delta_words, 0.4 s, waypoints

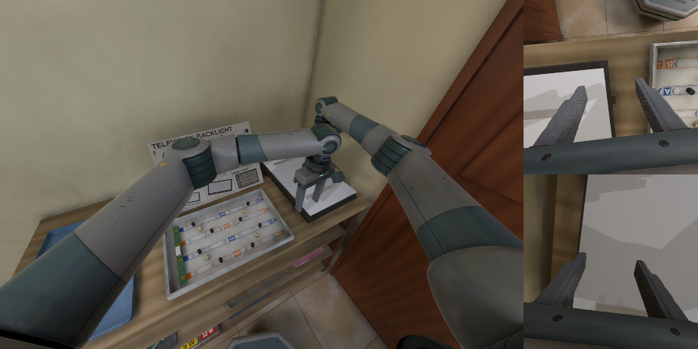R 255 513 696, 0 100 0, -86 0 -51, 72. L 164 498 410, 0 100 -1, -86 0 -51, 72. Base. Camera 610, 0 66 75, 100 0 0

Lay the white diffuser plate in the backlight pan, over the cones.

R left 3 up 2 near 1 tipaway 0 L left 3 up 2 near 1 tipaway 0 B505498478
